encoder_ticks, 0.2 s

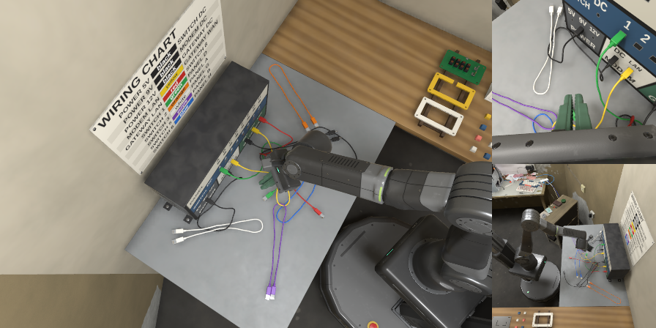R joints -21 35 81 32 45 -64, 588 231 890, 21 48 -85, 91 -41 0, 3. Torso joints 358. Base. Camera 436 434 1878, 23 -20 -95, -68 -73 -1
1810,2452,2971,2410,2558,1317,3,358,0,0,2048

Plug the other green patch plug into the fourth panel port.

1843,2495,2946,2451,2648,1108,7,358,0,0,2048
